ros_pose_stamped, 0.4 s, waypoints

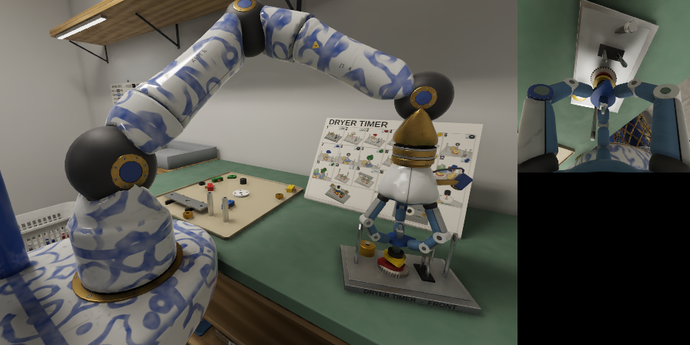R 359 -355 75, 2 -2 -100, -100 -8 -2, 34, tips 0 -26 132, 21 12 132, -22 12 132. Base. Camera -95 -360 320, 79 54 -29, 57 -82 0
pose: {position: {x: 0.3587, y: -0.3555, z: 0.0748}, orientation: {x: 0.735, y: -0.678, z: 0.012, w: 0.000}}
gripper: {position: 0.0336}
thumb: {thumb_x: 0.0000, thumb_y: -0.0257, thumb_z: 0.1318}
index: {index_x: 0.0211, index_y: 0.0117, index_z: 0.1316}
middle: {middle_x: -0.0216, middle_y: 0.0117, middle_z: 0.1320}
base: {forward: 0.0000, left: 0.0000, turn_left: 0.000}

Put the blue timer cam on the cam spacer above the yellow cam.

pose: {position: {x: 0.3589, y: -0.3557, z: 0.0552}, orientation: {x: 0.735, y: -0.678, z: 0.012, w: 0.001}}
gripper: {position: 0.0318}
thumb: {thumb_x: 0.0000, thumb_y: -0.0251, thumb_z: 0.1320}
index: {index_x: 0.0213, index_y: 0.0107, index_z: 0.1319}
middle: {middle_x: -0.0206, middle_y: 0.0117, middle_z: 0.1320}
base: {forward: 0.0002, left: 0.0000, turn_left: 0.000}
